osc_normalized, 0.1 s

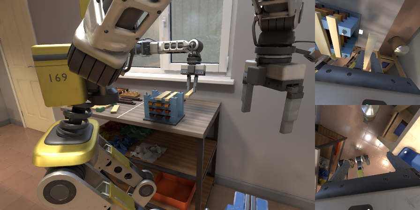R 398 -284 231, 0 0 -100, 0 -100 0, 110. L 426 209 169, -16 -20 -97, 79 -61 0, 18. Base. Camera 86 -614 402, 19 93 -33, 98 -21 -4

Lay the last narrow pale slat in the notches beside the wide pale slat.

[0.000, 0.000, 0.000, 0.000, 0.000, 0.000, -1.00, -0.101, 0.083, 0.029, 0.000, 0.000, 0.000, 0.99, 0.000, 0.000, 0.000]
